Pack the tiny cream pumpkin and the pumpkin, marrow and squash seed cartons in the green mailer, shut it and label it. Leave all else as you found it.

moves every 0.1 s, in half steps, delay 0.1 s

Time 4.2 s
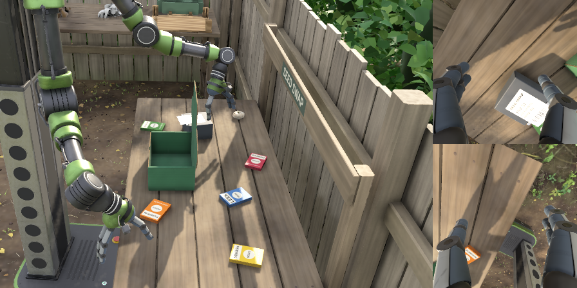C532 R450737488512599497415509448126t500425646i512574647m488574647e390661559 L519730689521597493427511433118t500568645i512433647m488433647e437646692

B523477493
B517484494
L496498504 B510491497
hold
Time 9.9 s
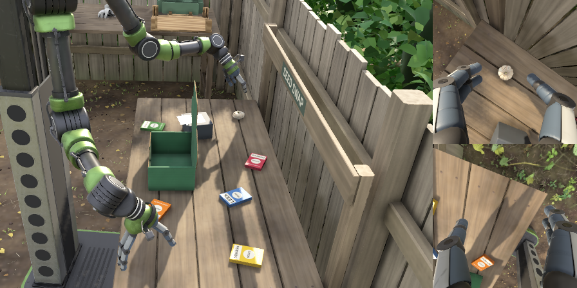C532 R466733479512599497414509449126t500425646i512574647m488574647e401675546 L538725744538588527558500419077t500548646i512453647m488453647e435665695

R497550501e500550500 L497548501e502550501
R499548502e500550500 L497548501e502550501
R499548502e500550500 L497548501e502550501
R500548500e501550498 L498548499e502550501
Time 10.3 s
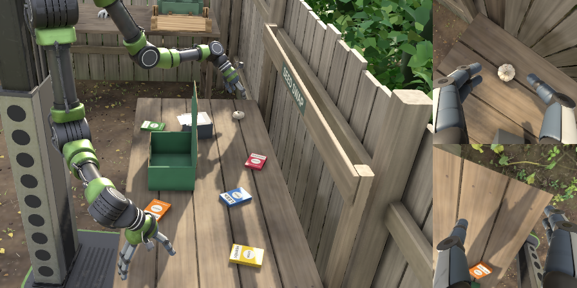C532 R466741479513599497414509449126t500425646i512574647m488574647e401684547 L538734745538588527558500419077t500548646i512453647m488453647e435674695

R498546499e501550498 L498544499e502550501
R498536499e501550498 L498536499e500550500
R498520499e500534500 Le500534500
hold
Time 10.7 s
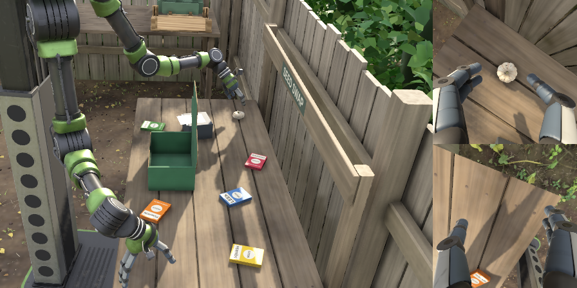C532 R466748479513599497414509449126t500425646i512574647m488574647e401690546 L538740744538588527558500419077t500548646i512453647m488453647e435680695

hold
hold
R518500509498494499500t500501500i500499500m500499500 L504520500t500499500i500501500m500501500
R542498519495486497500t500505502i500497501m500497501 L509538500t500495500i500504500m500504500
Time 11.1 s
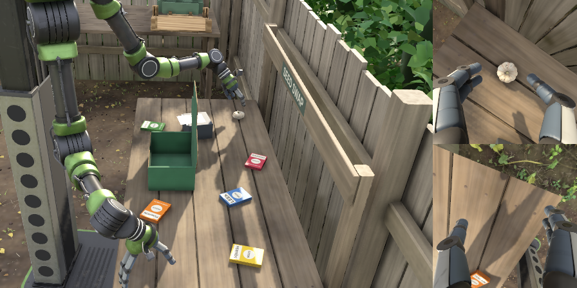C532 R467748479513599496415509449126t500425646i512573647m488573647e401693546 L538741745538588527558500419077t500548646i512453647m488453647e435682695

R574496530492474494500t500503500i500497500m500497500 L513556500500502500500t500500499i500501500m500501500
R597494539488466492500t500504500i500496500m500496500 L516562499t500496500i500503500m500503500
R611492546487462491500i500497499m500497499 L512560499i500503500m500503500
R616490551485462490500t500503499i500496499m500496499 L507554499i500502500m500502500
